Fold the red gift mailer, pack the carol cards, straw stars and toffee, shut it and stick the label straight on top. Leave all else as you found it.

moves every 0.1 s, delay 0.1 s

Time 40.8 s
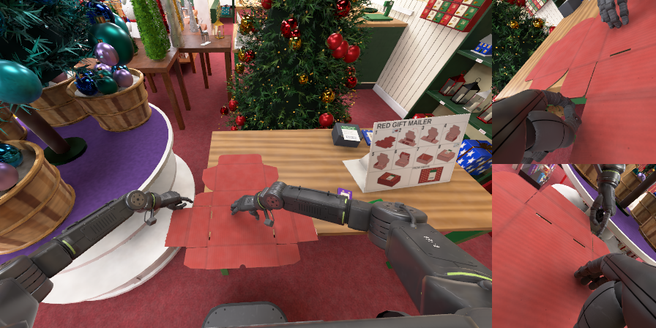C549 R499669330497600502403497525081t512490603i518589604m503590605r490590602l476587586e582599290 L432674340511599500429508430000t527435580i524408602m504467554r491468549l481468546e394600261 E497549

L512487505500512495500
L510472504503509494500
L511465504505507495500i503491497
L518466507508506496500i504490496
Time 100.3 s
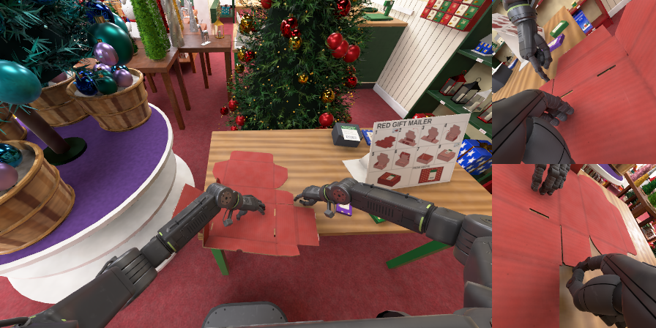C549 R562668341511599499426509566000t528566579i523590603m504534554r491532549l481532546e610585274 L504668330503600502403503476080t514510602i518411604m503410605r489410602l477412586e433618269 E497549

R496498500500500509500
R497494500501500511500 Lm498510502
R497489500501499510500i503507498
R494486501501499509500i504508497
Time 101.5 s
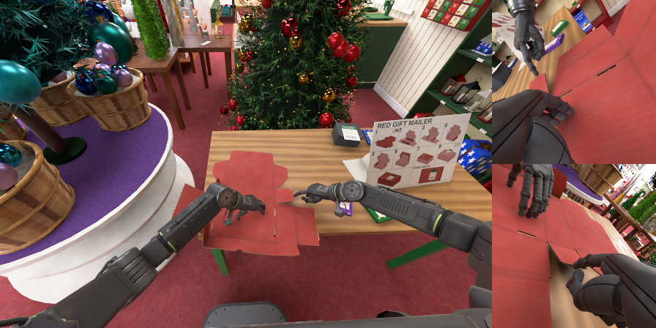C549 R563665341491600501426492566000t528566579i528598599m504534554r491532549l481532546e613584270 L504668330503600502403503475080t514511602i518411604m503410605r489410602l477412586e433618269 E497549

Ri497495502
R501504500i496494502 Lt500495501m499510503
Ri497496502
hold
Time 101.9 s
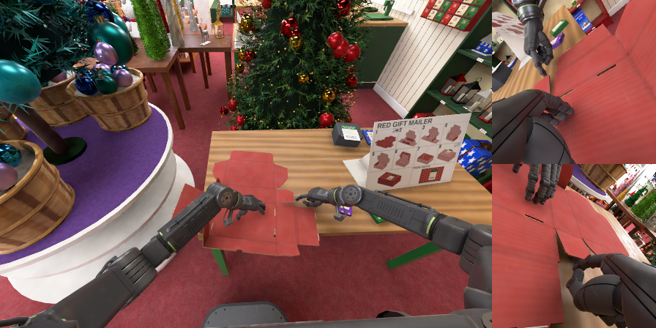C549 R565670341493600501426493567000t528566579i524593601m504534554r491532549l481532546e611587270 L504668330503600502403503475080t514510602i518411604m503410605r489410602l477412586e433618269 E497549

hold
R492501501501500501500 Lt500496501
R486500502502500502500
R483495502502500503500
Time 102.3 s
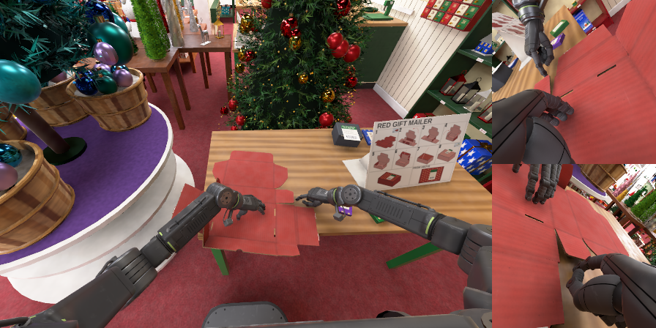C549 R563670341492600502426492566000t528566579i524593602m504534554r491532549l481532546e610588270 L504668330503600502403503475080t514510602i518411604m503410605r489410602l477412586e433618269 E497549

R484489502503500503500
R483481504505500503500 Lm498510502
R479477507507499502500 Lt499496500
R471478509508498502500i502503499
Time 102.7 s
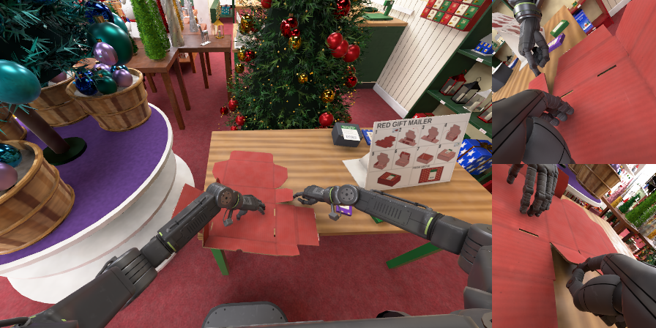C549 R558666342489599507426487566000t528566579i523588604m504534554r491532549l481532546e611587270 L504668330503600502403503475080t514510602i518411604m503411605r489410602l477412586e433618269 E497549

R465483510508497501500i502503499
R460491509508496502500i502503498 Lt500496501m500510502
R459497507507496502500i502503498 Lm500510502
R460505505507497502500i501504498
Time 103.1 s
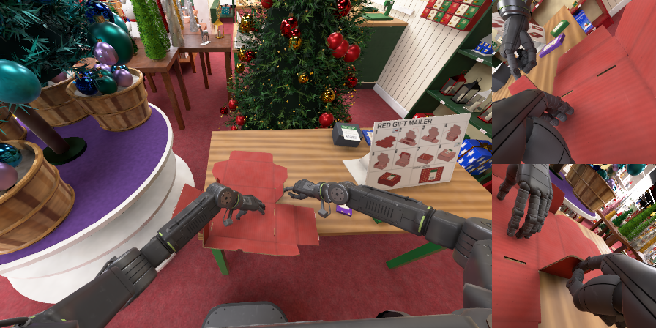C549 R545660346486598516424478561000t528566579i524591602m504534554r491532549l481532546e609587273 L504668330503600502403503475080t514510602i518411604m503411605r489410602l477412586e433618269 E497549

R462512505506498501500i501503499 Lt499496501
R468517504505499500500
R476519503504499499500
R483520501504499498500
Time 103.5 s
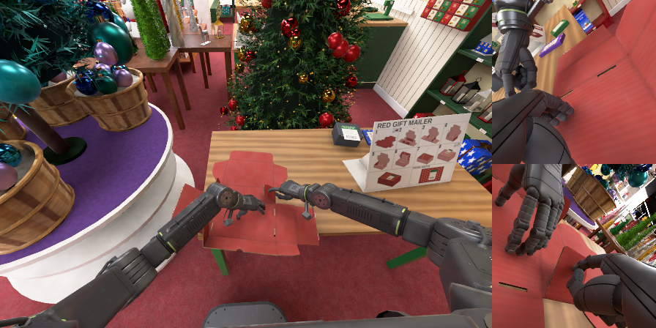C549 R534665347485596522423474558000t528566579i525593601m504534554r491532549l481532546e602594276 L504668330503600502403503475080t514510602i518411604m503411605r489410602l477412586e433618269 E497549

R488521500503500498500i500501500 L497509499499500501500m500509502
R493515500502500498500 Lt498496500
Ri499500500
Ri499499500
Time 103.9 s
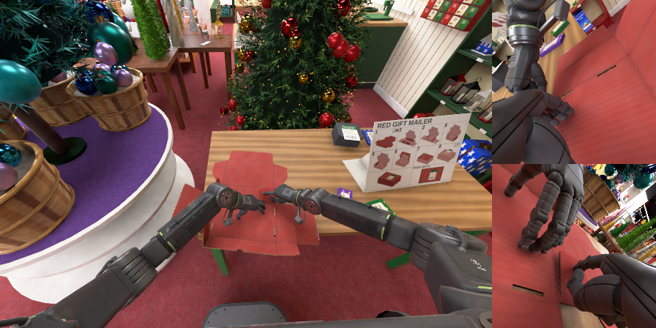C549 R531670348486596525422474557000t528566579i525594601m504534554r491532549l481532546e598599276 L504668330503600502403503475080t514510602i518411604m503410605r489410602l477412586e433618269 E497549

hold
Ri500499501
R500499500501500500500
R505489500503500501500i500498501 Lt497496501
R510477499505500501500i500499500
R518467499508500501500i500498500
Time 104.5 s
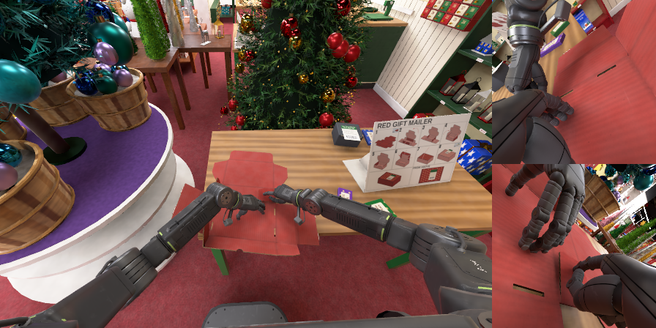C549 R532669348486595527422473557000t528566579i524593602m504534554r491532549l481532546e600598274 L504668330503600502403503475080t514510602i518411604m503410605r489410602l477412586e434618269 E497549

R522464497510500501500
R523463493511500502500
R521466487510499502500i500501500
R517478472508496502500 Lt496496500
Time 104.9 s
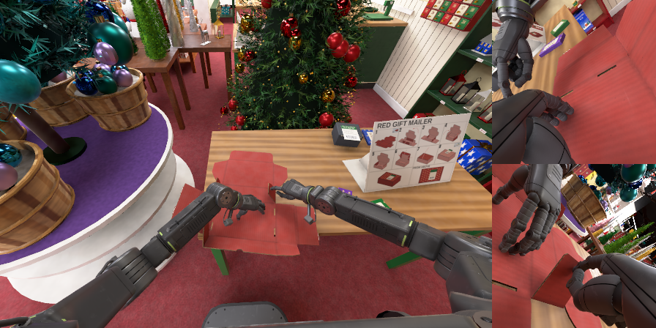C549 R539656346485591538423465553000t528566579i524591602m504534554r491532549l481532546e609593266 L504668330503600502403503475080t514510602i518411604m503410605r489410602l477412586e433618269 E497549

R513492458505494502500
R511502447503493502500
R511506443501492502500
R511507441500492501500
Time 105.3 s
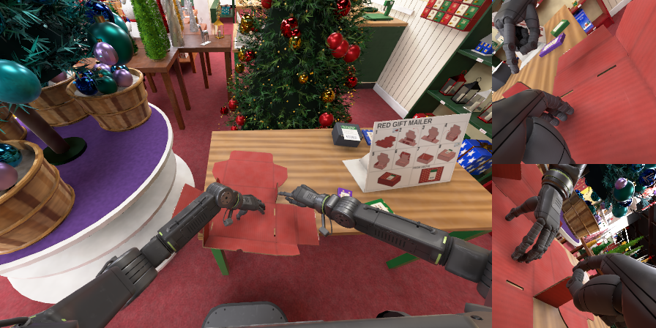C549 R544653333480588542420460546000t528566579i524592602m504534554r491532549l481532546e617587256 L504668330503600502403503475080t514510602i518411604m503410605r489410602l477412586e433618269 E497549

R512506442500492501500 Lt496496501
R512506441499493501500
R513505442499493501500
R514506442499492500500
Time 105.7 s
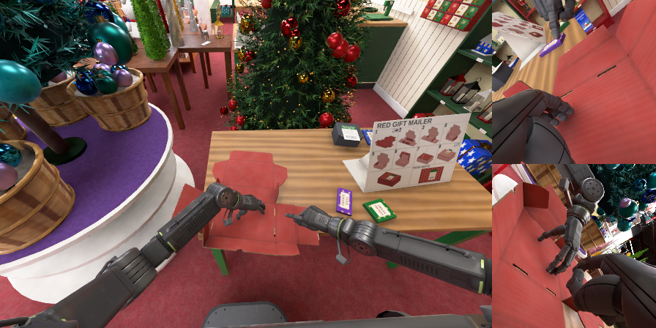C549 R548655313476588541417459539000t528566579i524592602m504534554r491532549l481532546e622579247 L504668330503600502403503475080t514510602i518411604m503411605r489410602l477412586e433618269 E497549

R514508443498492500500
R512515447498492499500 Lt496496500
R508524454497493498500
R501536473498495496500
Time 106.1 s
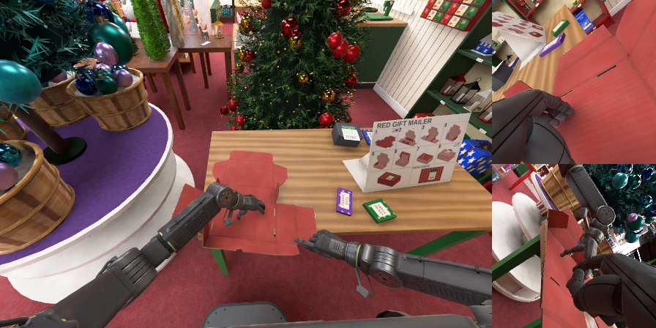C549 R553658294473589537414460532000t528566579i524592602m504534554r491532549l481532546e625573244 L504668330503600502403503475080t513510602i518411604m503410605r489410602l477412586e433618269 E497549

R495542491498498494500 Lt495496500
R493533501
R495518504
R498506502 Lm501509502
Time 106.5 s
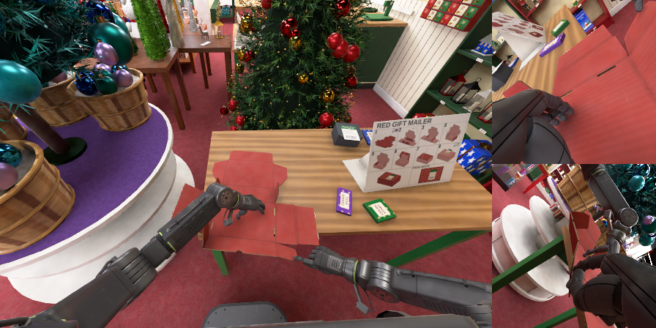C549 R552671289476591535411465529000t528566579i524593602m504534554r491532549l481532546e622581243 L504668330503600502403503475080t513510602i518411604m503410605r489410602l477412586e433618269 E497549

hold
hold
Ri500498501
hold
R499501501
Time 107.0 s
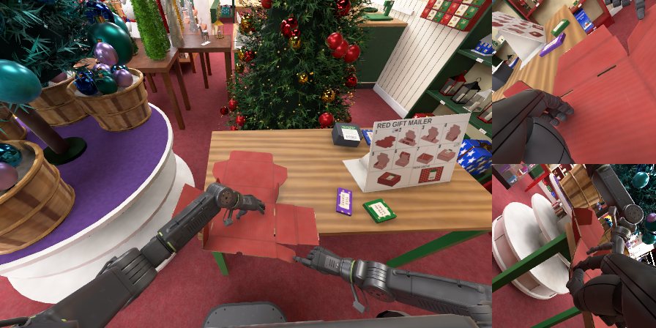C549 R552671290477591535411466530000t528566579i524593602m504534554r491532549l481532546e622581244 L504668330503600502403503474080t513510602i518411604m503410605r489410602l477412586e433618269 E497549

Ri501498500 Lt495496501
Lm501510502
hold
hold
Ri501498501 L497509499
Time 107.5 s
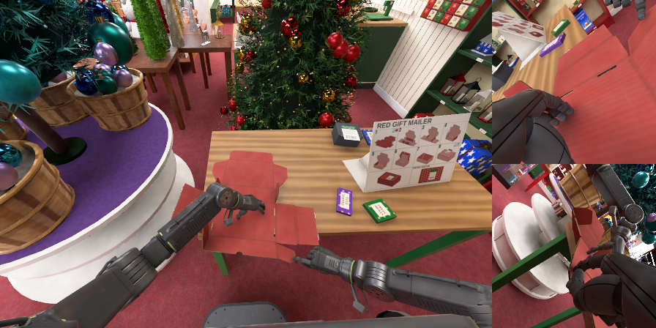C549 R552671290477591535411466530000t528566579i524592601m504534554r491532549l481532546e622582243 L504668330503600502403503474080t513510602i518411604m503411605r489410602l477412586e433618269 E497549

Lm501509502
Lt495496500
hold
hold
hold
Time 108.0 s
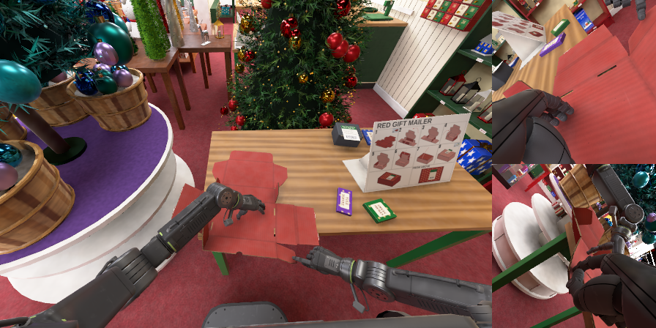C549 R552671290477591535411466530000t528566579i524592602m504534554r491532549l481532546e622582243 L504668330503600502403503474080t513510602i518411604m503410605r489410602l477412586e433618269 E497549

hold
hold
Lm502509502
Ri500499501
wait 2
Ri501500500
Ri500499500 Lm501509502
hold
Ri500501499
Ri501500499 Lt494496500
R505499499
R513496496i501500500
R521496493500500499500i500499501
